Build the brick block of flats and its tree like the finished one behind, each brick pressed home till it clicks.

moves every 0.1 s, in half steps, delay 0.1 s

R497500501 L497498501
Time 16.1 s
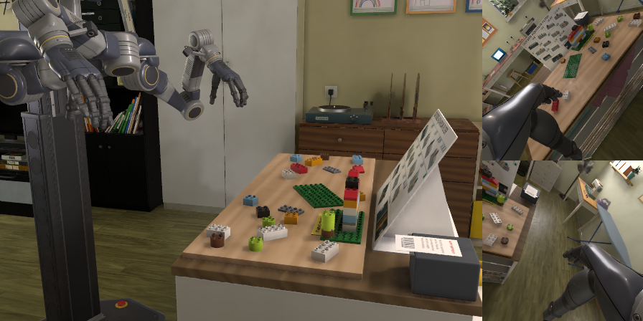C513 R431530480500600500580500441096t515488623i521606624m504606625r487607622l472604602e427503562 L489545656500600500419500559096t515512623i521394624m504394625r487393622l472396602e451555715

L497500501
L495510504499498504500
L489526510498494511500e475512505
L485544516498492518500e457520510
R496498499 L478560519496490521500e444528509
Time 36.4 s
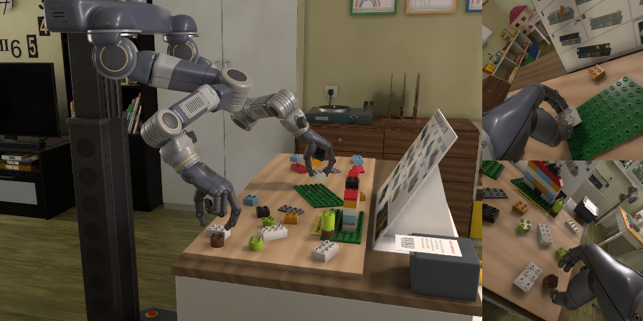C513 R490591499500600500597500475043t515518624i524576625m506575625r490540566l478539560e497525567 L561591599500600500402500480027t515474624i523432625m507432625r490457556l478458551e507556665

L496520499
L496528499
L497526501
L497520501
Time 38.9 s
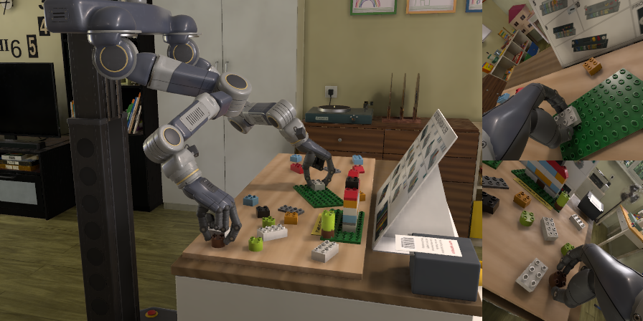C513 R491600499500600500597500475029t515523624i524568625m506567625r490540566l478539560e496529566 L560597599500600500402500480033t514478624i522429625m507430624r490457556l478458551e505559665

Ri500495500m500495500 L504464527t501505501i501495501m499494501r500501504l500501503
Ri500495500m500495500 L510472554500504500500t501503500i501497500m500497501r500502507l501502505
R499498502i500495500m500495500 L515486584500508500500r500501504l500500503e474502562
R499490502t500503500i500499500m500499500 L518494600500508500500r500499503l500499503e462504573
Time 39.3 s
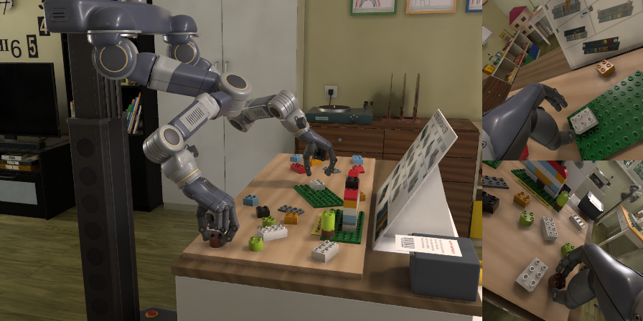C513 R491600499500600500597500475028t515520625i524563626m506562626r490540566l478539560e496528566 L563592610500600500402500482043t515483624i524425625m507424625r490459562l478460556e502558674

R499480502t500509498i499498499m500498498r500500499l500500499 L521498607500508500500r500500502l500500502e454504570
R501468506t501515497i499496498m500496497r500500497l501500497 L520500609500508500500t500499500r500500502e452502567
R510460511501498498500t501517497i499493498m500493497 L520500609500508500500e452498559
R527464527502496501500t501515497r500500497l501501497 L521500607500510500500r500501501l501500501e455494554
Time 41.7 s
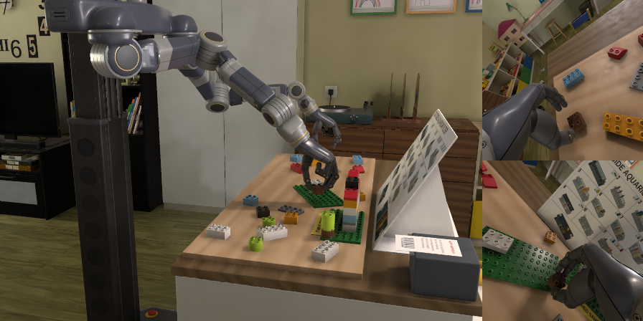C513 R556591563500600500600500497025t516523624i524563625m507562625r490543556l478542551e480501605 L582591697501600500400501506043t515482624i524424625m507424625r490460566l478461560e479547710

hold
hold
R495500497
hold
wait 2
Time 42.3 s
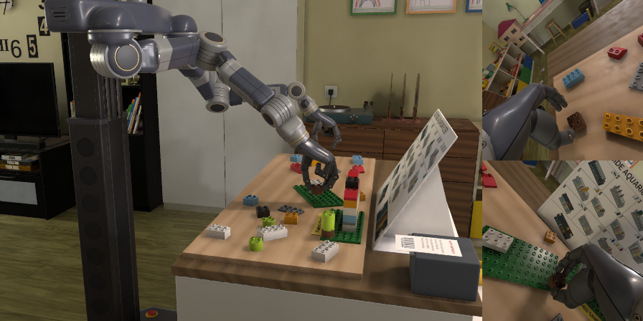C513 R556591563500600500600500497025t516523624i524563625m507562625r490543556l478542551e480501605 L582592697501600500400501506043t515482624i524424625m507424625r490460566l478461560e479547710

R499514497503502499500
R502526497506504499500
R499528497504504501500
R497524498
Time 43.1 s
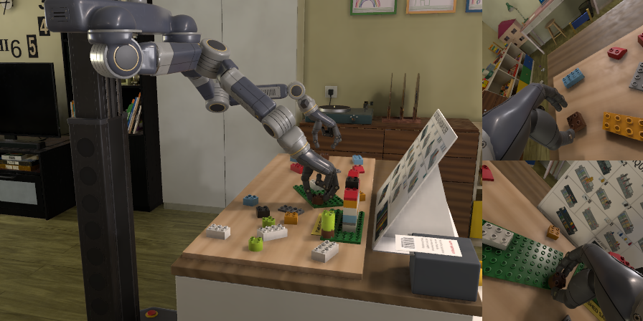C513 R556598563500600503600501495025t516523624i524563625m507562625r490543556l478542551e482507603 L582591697501600500400501506043t515482624i524424625m507424625r490460566l478461560e479547710

hold
hold
R497508498t502525492i498487495m500489495r500500501l500500501
R497512498t504539484i497481492m499482491e502506497
R496514499t505542482i496479492m499481491e502506497
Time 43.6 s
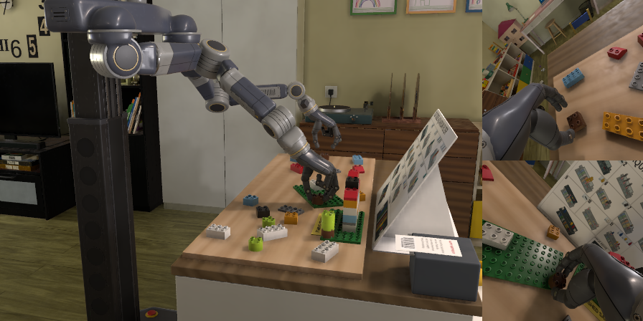C513 R556598563500600503600500495023t515523624i525562625m506561625r490543557l478542551e482507603 L582591697501600500400501506043t515482624i524424625m507424625r490460566l478461560e479547710

R496516499i496480492r500500499l501500500e501508498
R497518498500500500500i496479491e501512498
R497518498e502514497
R497520498e502512497
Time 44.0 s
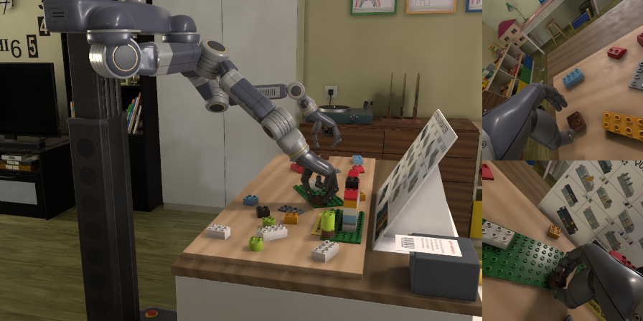C513 R556599563500600503600500495022t515524624i525562625m505561625r490543556l478542551e482507603 L581591697501600500400501506043t515482624i524424625m507424625r490460566l478461560e479547710

Rt505542482i496480492m500481490
hold
hold
R497510498t503532489i496486495m501486494 L501518496502500501500
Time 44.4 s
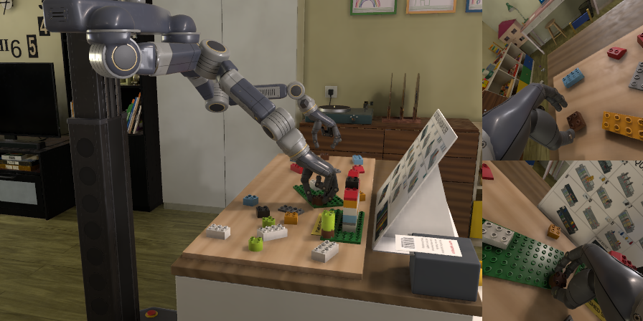C513 R556599563500600503600500495022t515524624i526561625m504560624r490543556l478542551e482507603 L581591697501600500400501506043t515482624i524424625m507424625r490460566l478461560e479547710

R497502498t501512497i498495498m501495498 L500538493501500503500t500497500i500503500m499504500
R498502499t500499500i500501500m500501500 L500540493t500496500i500504500m499505500
R497500498t500498500i500501500m500502500 L498530499t500496500i500504500m500505500
R496494499t500498500i500503500m500503500 L496514499t500496500i500504500m500505500
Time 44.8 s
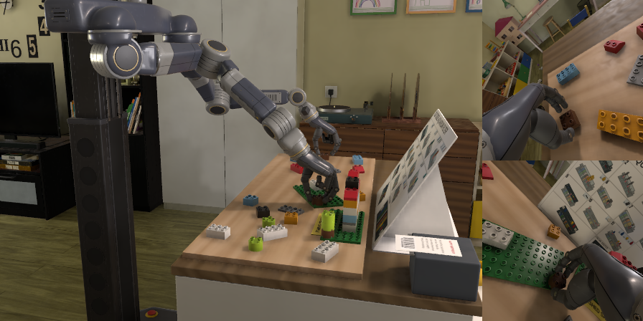C513 R556599563499600503600501495027t516521624i526564625m504563625r490543556l478542551e482507603 L582600697499600500400499506034t515478624i524429625m506430625r490460566l478461560e479550707

R496484499t500497500i500504500m500504500 Li500504500m500505500
R492470495500496500500t500493500i500512500m500512500r500499502l501498502 Lt500497500i500504500m500505500
R483464489500492500500t500496500i499511500m501511500r500498506l500499503 Lt500501500i500504500m501500500
R469472478500484500500t500499500i498507500r500499504l500498506e504490498 Li500504500m500499500
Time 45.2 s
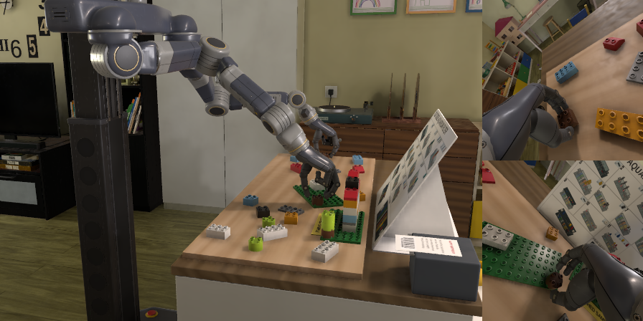C513 R554593561499600503600501499044t515516624i525575625m505574625r490541560l478540554e481504604 L582600697499600500400499506030t515478624i524433625m507433626r490460566l478461560e479550707

R455482463501476498500m502503500e510496492 Lt500497499i500499500m500502499
R441492452501470498500t500502500r500500502l500500503e516510482 L498490496t501490498i499501499m499505498r500500499l500500498
R436498449500466500500l501500502e520522477 L497480491t501485497i499504499m500507498r500500497l501500497
R434500447500466500500r500500502e524526470 L493468474501498498500t501486497i499506499m500507498
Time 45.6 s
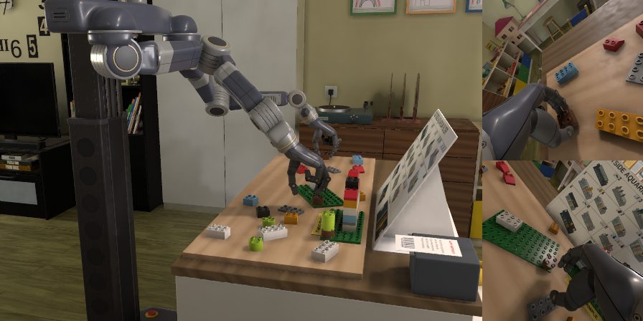C513 R543591553499600503598500519043t516517624i524576625m506576625r490541562l478539558e484506601 L582598696499600500400499506028t516475624i523432625m506433625r490460565l479461558e479550708

R431500448501466498500r500500502e526522467 L491460451501496498500m500508498r500500497l501499497
R431500448501464498500r500500502l500500501e530526458 L486466426500496500500i499507498r500500497
R431500448500464500500e530530450 L482474407500494500500r500500497l500500498
R431502448500464500500r500499501e528532449 L481488397501492503500t500487497r500500497l500500498
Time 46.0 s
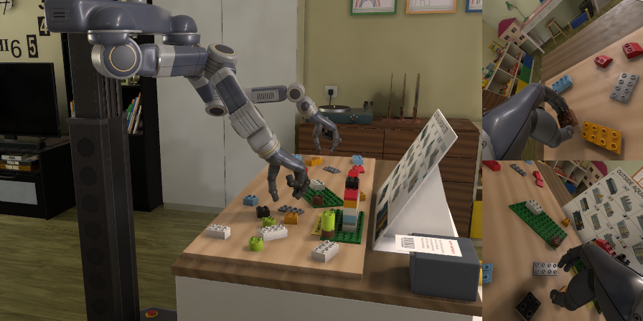C513 R529591542500600502590499544043t516518624i524576625m506576625r490541565l479539559e490511592 L579591681500600500400500503027t516475624i523433625m507434625r490460561l479460555e479551706

R433502449500464500500r500499501e526534445 L481494394501492503500
R433500449500464500500r500499501e523536443 L479496396500494500500i500505499r500499497l500499498
R434498447500464500500r500500501e520536439 L479496396500494500500
R431500448500464500500e516540439 L479498396500492500500
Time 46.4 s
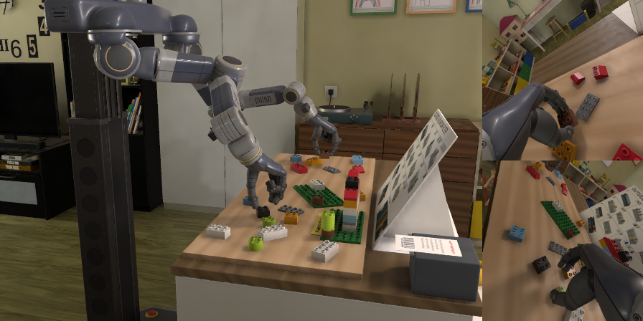C513 R512591529500600502572499569043t516518624i524576625m506576625r490540566l478539559e495519580 L575590656499600500400499497027t515475624i524433625m507434625r491459557l479459552e484554700

R431502448500466500500e513538437 L481498394500492500500r499499499l500499499
R433502449500466500500e515520433 L481496394500494500500
R433500449498464499500e517500430 L481496394500494500500
R436500451498466499500e516488432 L479496396500492500500r500499499
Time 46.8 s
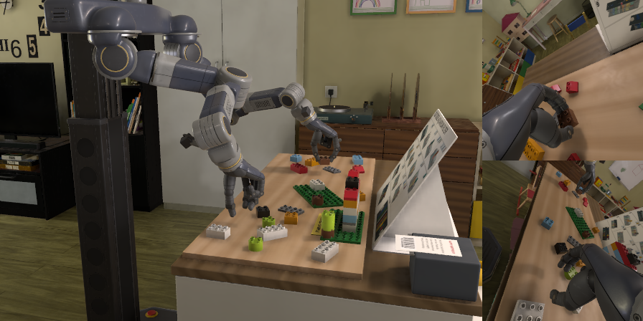C513 R500592519500600501554499584043t516518624i524576625m506576625r490540566l479539560e498524566 L571590635499600500400499492027t515475624i524433625m507434625r490459557l478459552e494556691

R443500456500470500500e513484437 L479496396500492500500
R459500468500478500500e507488452 L479496396500492500500
R474498481499486502500e503492473 L482496395500494500500
R487498491e502496489 L481498397500494500500
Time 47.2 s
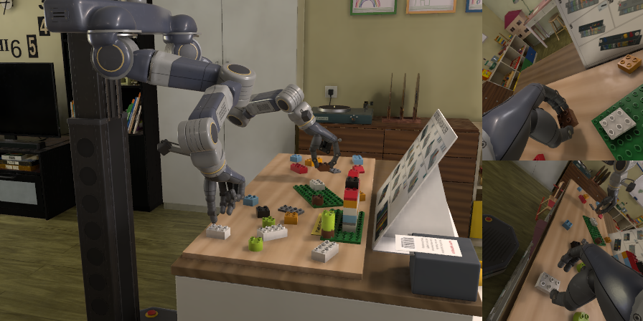C513 R490591512500600501538499592043t516518624i524576625m506576625r490540566l479539560e500521555 L567589610499600500401499486027t515475624i524433625m507434625r490458556l478459551e504555677

R494500498500498500500 L480498399500492500500
R497500501 L480500406498494499500
L482502417499496497500
L488504445501496498500
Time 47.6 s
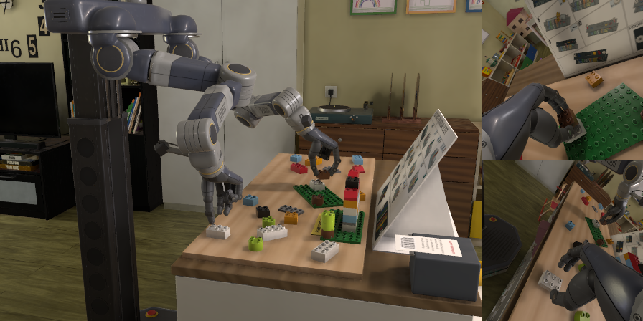C513 R490592512500600501538499593043t516518624i524576625m506576625r490540566l479539560e500521554 L563590590500600500402500481027t515475624i524433625m507434625r490458556l478459551e511553660

L492506471e510488473
L497504491
L498500499
hold
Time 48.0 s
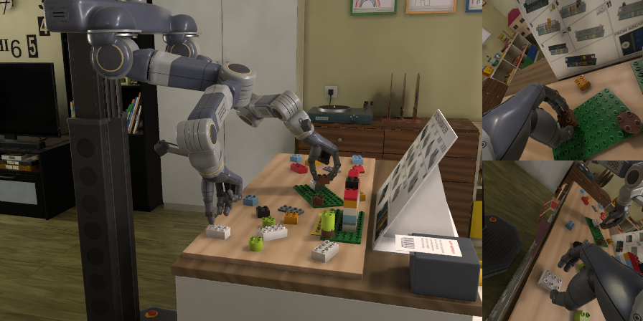C513 R490592512500600501538499593043t516518624i524576625m506576625r490540566l479539560e500521554 L563591588500600501402500480027t515475624i524433625m507434625r490458556l478459551e512552656

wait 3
R499498502
R501498503 L499498504
hold
hold
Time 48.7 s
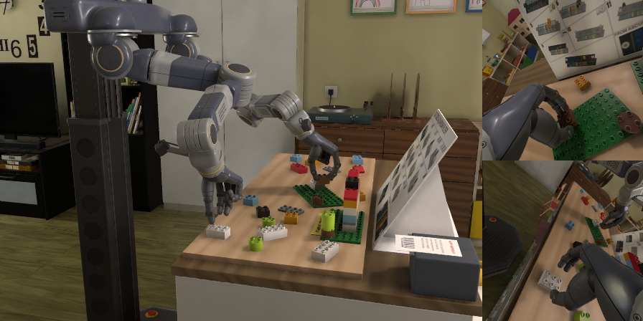C513 R490592512500600501538499592043t516518624i524576625m506576625r490540566l479539560e500521555 L563591588500600500402500480027t515475624i524433625m507434625r490458556l478459551e512552657

hold
L496514502499502497500
L495528504499504494500
L495530504
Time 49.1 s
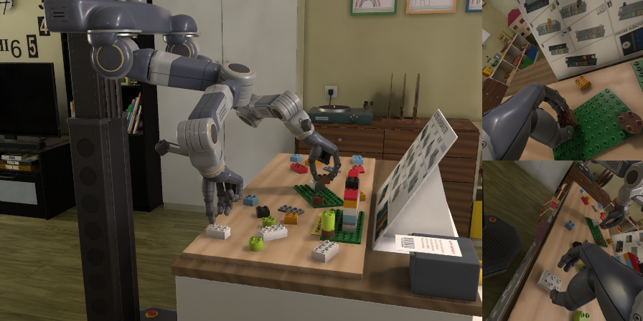C513 R490592512500600501538499592043t516518624i524576625m506576625r490540566l479539560e500521555 L563593588501600500402501481027t515475624i524433625m507434625r490458556l478459551e511554658

L498524503
L498518503
L498512503
L499506502
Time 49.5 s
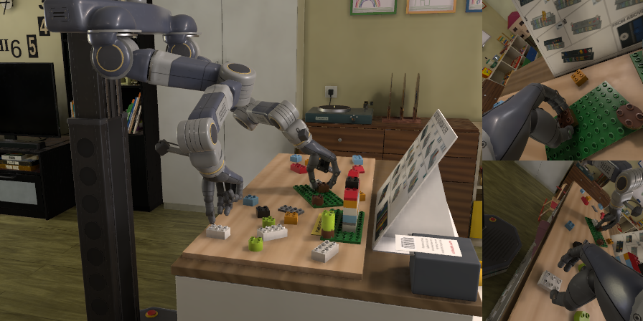C513 R490592512500600501538499592043t516518624i524576625m506576625r490540566l479539560e500521555 L563598589502600500402502482027t515475624i524433625m507434625r490458556l478459551e509555658

hold
R499500502
hold
Lt501483496i499508498m499510496r500499500
L499508502t503470490i498514496m499516493r500499501
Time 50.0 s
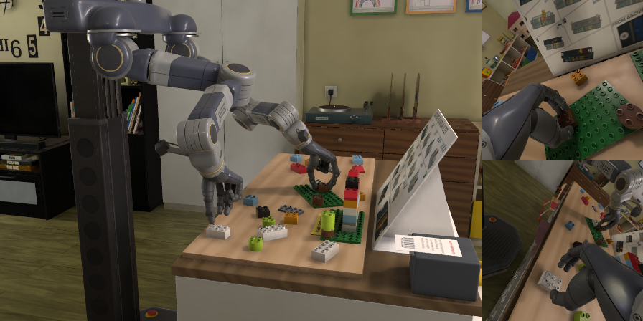C513 R490592512500600501538499592043t516518624i524576625m506576625r490540566l479539560e500521555 L563598589502600500402502482027t515475624i524433625m507434625r490458556l478459551e509555658

L499512502t504460483i498519493m499521490
L499514502r499500500
L499518502t504459482i497519493r500500499
L497518501
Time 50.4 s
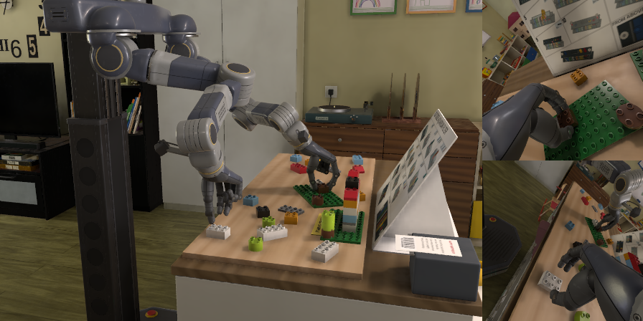C513 R490592512500600501538499592043t516518624i524576625m506576625r490540566l479539560e500521555 L563599589502600500402502482025t515475624i524435625m507435624r490457557l478459551e509556658

L497520501
hold
hold
R503518499497500501500 L499510502t502478493i499510497m499511496
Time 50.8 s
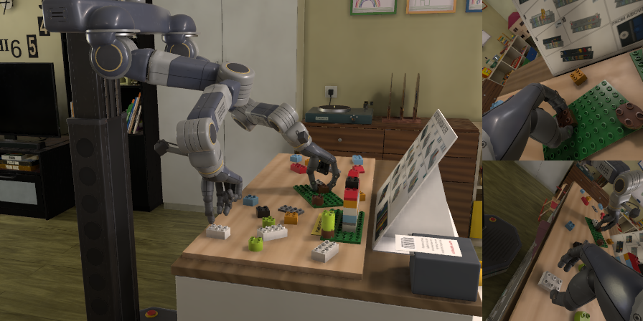C513 R490592512500600501538499592043t516518624i524576625m506576625r490540566l479539560e500521555 L563599589503600499402502482025t515475624i523435625m507435624r490457556l478459551e509556658

R503536499t499504500i500496500m500497500 L498502503t501500500i500501500m500501500
R502538501m500496500 L497502501t500501500i500499500m500499500
R499530502t500504500i500496500 L497500501t500502500i500497500m500497500
R497516501t500504500i500496500m500496500 L496492502t500502500i500496500m500496500
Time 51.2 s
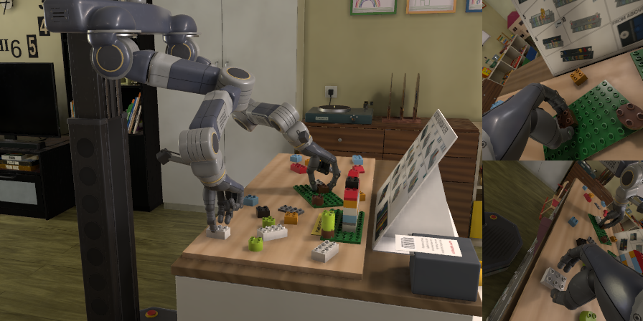C513 R491599512500600500538500593036t515522624i524572625m506572625r490540566l479539560e499525555 L563599589502600500402502482030t515478624i523433625m507433625r490457556l478459551e509556658

Ri500496500 L496482502t500506500i500492500m500492500r500501502l500501501
Rt500503500i500496500m500496500 L499472509t500505500m500493500r500502504l500501504e511488505
Rt500504500i500496500m500496500 L504466519500498500500t500503500i501496500m499495500r500501503l500501503
Rt500499500i500501500 L510472543500494500500r500501506l501501505
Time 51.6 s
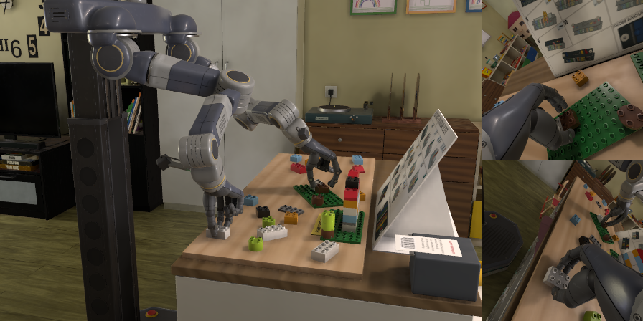C513 R491600512500600500538500592029t515524624i524568625m506568625r490540566l479539560e498525554 L563594591502600500402502481043t515483624i523425625m507425625r490459560l478460554e510554660

R499498502t500503500i500499500m500500499 L517482566499492502500t500499500l501501504
R501492503500502500500t501509498i499496499m500498499r500500498l500500498 L521494585499490502500i500499500r500501505l501501504e485504552
R505484508t501515496i499493498m500496498r500500497l501500497 L524500595500488500500r500500502l500500502
R519476522500508500500m500494498r500500497e506474520 L527504598502486501500r500500501
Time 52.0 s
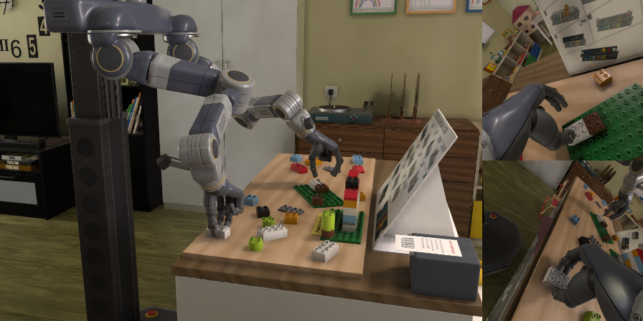C513 R491598512500600500539500592028t515526624i524568625m506569624r490540564l479539558e499524555 L568592608501600500403501474043t515482624i524425625m506424625r490460565l479461559e506555671

R536472536500516500500t501513497i499492498m500493498r500500497l501501497e507462538 L527504598502486501500
R556474553500522500500r500500497e503454557 L527504598500488500500
R570478565500526500500r500500497l500500498e499448568 L527506598500488500500
R574482570500530500500r500500497l500500498 L527506598500486500500
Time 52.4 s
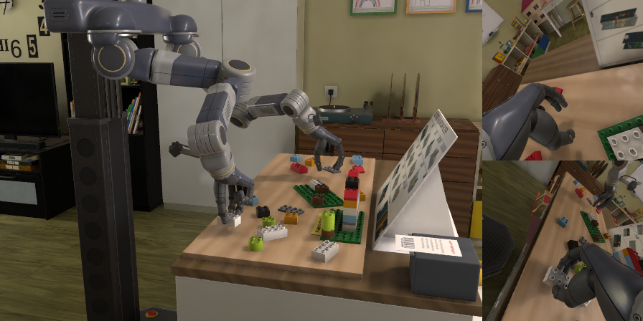C513 R501594521500600500550500586027t515526624i524567625m507568624r490540561l479540555e499515567 L573593627501600500406501466043t515482624i524424625m506424625r490460565l478461559e500557681

R576486571500530500500 L525504597500486500500
R576490571500530500500r500501497l500501498e480458571 L522504591500488500500e484494532
R577492569501530498500e476462566 L520504582500490500500
R575494568499530497500e473468559 L516502560500492500500
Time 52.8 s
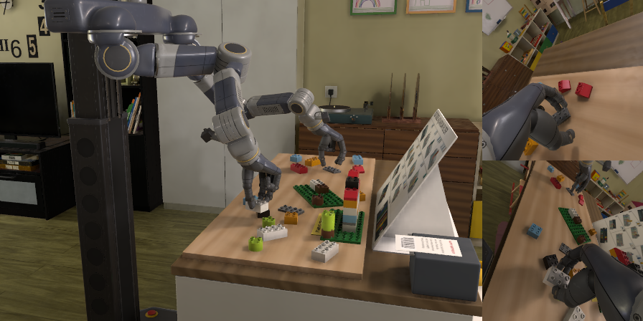C513 R520591539499600500571500571027t515525624i524567625m507568624r490541557l479541552e495505583 L580594650500600500410500456043t515482624i524424625m506424625r490460565l478461559e496556688

R575496568498530499500r499501499l500501499e471466555 L509500534
R577494569500530500500 L502498516502498501500
R576494571501530498500
R576496571499530497500t501514497r500502499e469486544
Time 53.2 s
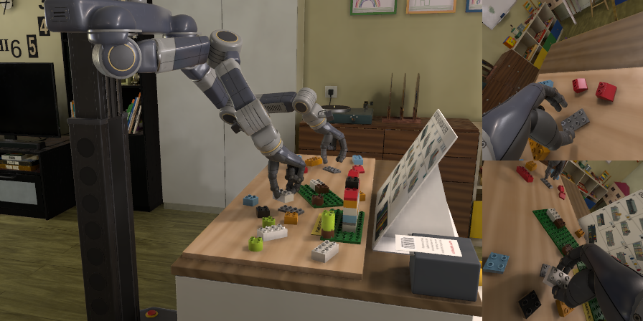C513 R535590552499600500583501555027t515525624i524567625m507568624r490542557l478542551e488500595 L581595655499600500411499454043t515482624i524424625m506424625r490460565l478461559e495555690

R577496569498530499500e473484535
R575496568500530500500e479490525
R573498567501530498500e481496521
R569500562499528497500e489504514
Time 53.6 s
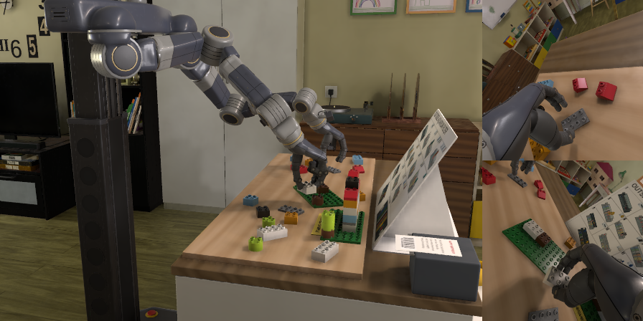C513 R552590568499600500594501535027t515526624i524567625m507568624r490543556l478542551e483497601 L581595655499600500411499454043t515482624i524424625m506424625r490460565l478461559e495555689

R561504554498524499500e496512507
R540504538501516498500
R520502520501508498500
R506502506
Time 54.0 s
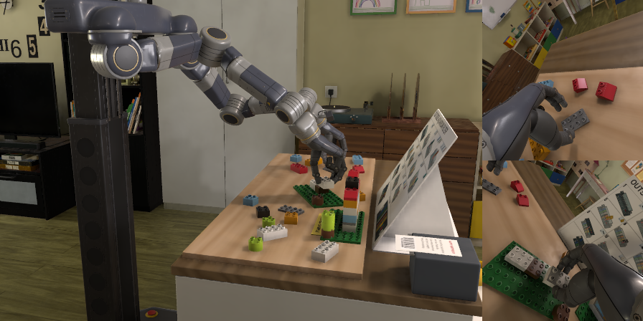C513 R564591578499600500598501521027t515526624i524567625m507568624r490543556l478542551e482499602 L581595655499600500411499454043t515482624i524424625m506424625r490460565l478461559e495556689

hold
R497500498501502498500
hold
R497498498
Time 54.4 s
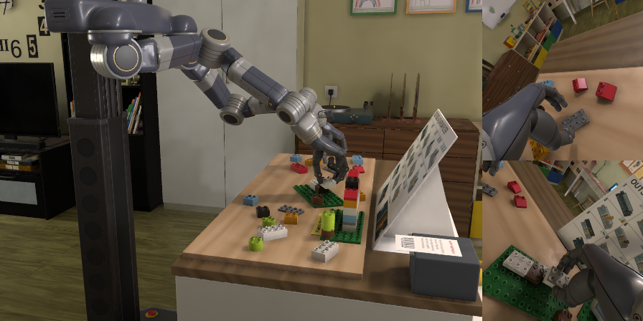C513 R565591579500600500598500519027t515526624i524567625m507568624r490543556l478542551e482499602 L581595654499600500411500454043t515482624i524424625m506424625r490460565l478461559e495556689

hold
hold
R496498495
L498498496
hold
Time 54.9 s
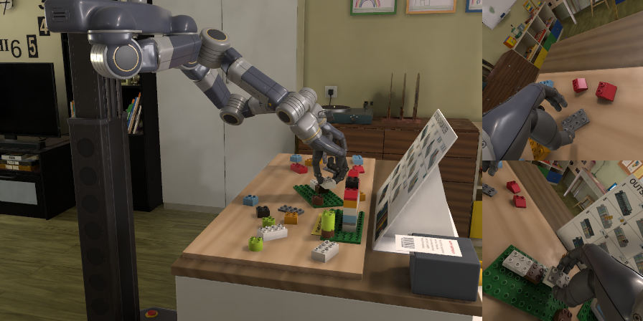C513 R565591578500600500598500519027t515526624i524567625m507568624r490543556l478542551e482499602 L581595654499600500411499454043t515482624i524424625m506424625r490460565l478461559e495556689

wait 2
Lt500501501i500498501
Lt500507501i498491502m499509497
Lt500517501i495481501m499525480
Lt500525499i494478499m500530460
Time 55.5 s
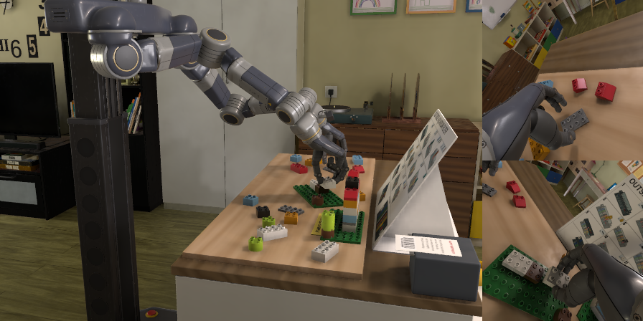C513 R565591578500600500598500519027t515526624i524567625m507568624r490543556l478542551e482499602 L581595654499600500411500454053t515494626i520409627m506445611r490460565l478461559e495556689

Lt500522498i494481497m500519461
Li498489498m501506476
Li498496499m501502491
Lm500500494
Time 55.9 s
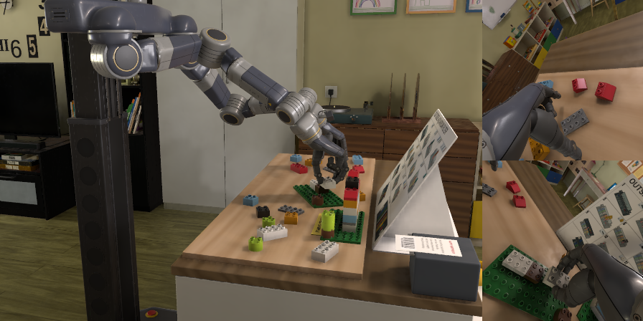C513 R565591578500600500598500519027t515526624i524567625m507568624r490543556l478542551e482499602 L581595654499600500411500454071t515511623i516395624m506457578r490460565l478461559e495556689

hold
R497506498 Lt500488501i499508501
R497520498501500503500 Lt500484500i499516500
R497528501 Lt500486498i500515496
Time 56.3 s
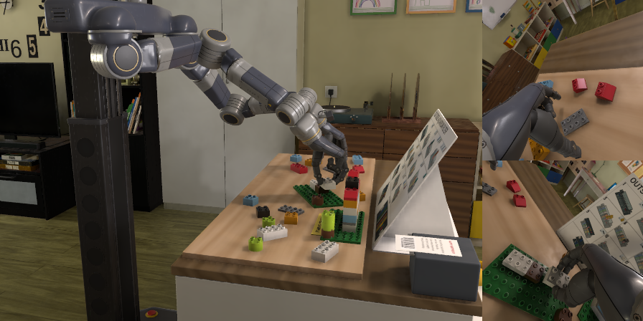C513 R564593578499600500598501519027t515526624i524567625m507568624r490543556l478542551e483501602 L581595654499600500411500454056t515501624i515405625m506456574r490460565l478461559e495556689

R499526502 Lt500490493i500513488
R497520501 Lt501488485i501512484
R497514501i500494499m499494499e507508493 Lt501491485i501511488
R496510499 Lt501490490i501503495
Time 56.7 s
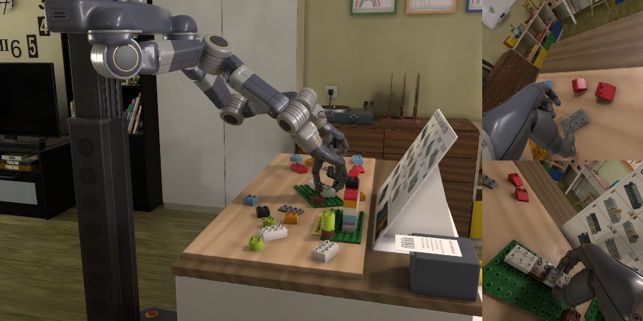C513 R565598579499600500598501520027t515526624i524567625m507568625r490543556l478542551e484504601 L581595654499600500411500454031t516485610i516423609m506456574r490460565l478461559e495556689

R497504498 Lt500496496i500502499
Lt500496499i500503500
Li500503499
L498498499i500502500
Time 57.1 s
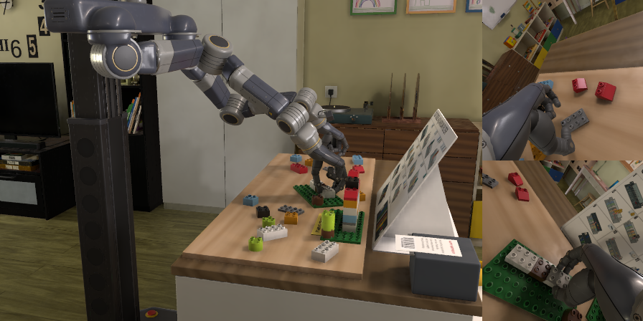C513 R565598579499600500598501519027t515526624i524567625m506568625r490543556l478542551e484504601 L581595654499600500411500454023t516480606i516427607m506456574r490460565l478461559e496556689

R497506498t502524492i498488497m500489496r500499501 Li500502499
R497512498t504537484i497481494m499483493e500520500 Li500500501
R497516498t505541482i497480493m499481492e500526500 Lt500499499i500503499m500500499
R497520498t505540482m499481492r500501500e496528502 Lt501500500i500499500m501500500
R497524498r500501499e497526501 Li500499500
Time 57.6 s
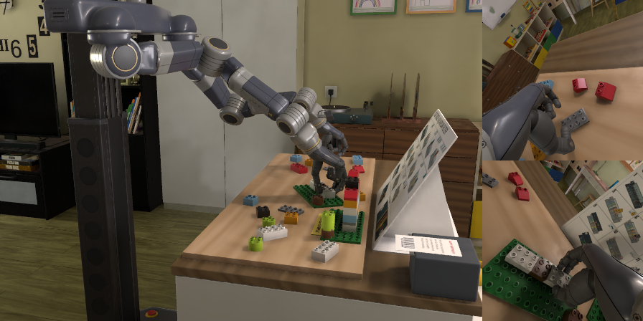C513 R565598579499600501598501519025t515527624i524567625m506567625r490542557l478542551e483507602 L581594654500600500411500454021t516479606i517429607m506456574r490460565l478461559e495555689

R497526498t505540481e502526497 Lt500501500
R497528498i497480493m500482492
Lm499500500
hold
